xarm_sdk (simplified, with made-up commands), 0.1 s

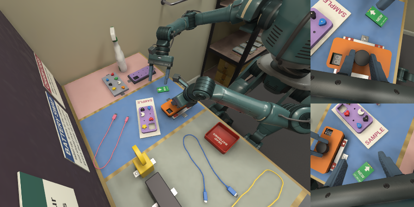R 542 -292 91, 45 35 -82, 60 -80 -1, 70. L 526 -158 54, 5 -56 -83, -100 -8 -1, 32. Base. Camera 814 172 584, -29 -55 -78, -84 54 -7
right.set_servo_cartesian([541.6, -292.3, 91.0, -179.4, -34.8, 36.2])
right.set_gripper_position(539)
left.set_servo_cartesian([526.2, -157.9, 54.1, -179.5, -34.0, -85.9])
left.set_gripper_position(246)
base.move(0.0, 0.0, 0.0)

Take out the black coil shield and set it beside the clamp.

right.set_servo_cartesian([540.4, -285.5, 91.0, -179.4, -34.8, 34.7])
right.set_gripper_position(486)
left.set_servo_cartesian([526.8, -156.0, 73.1, -179.9, -34.3, -85.2])
left.set_gripper_position(0)
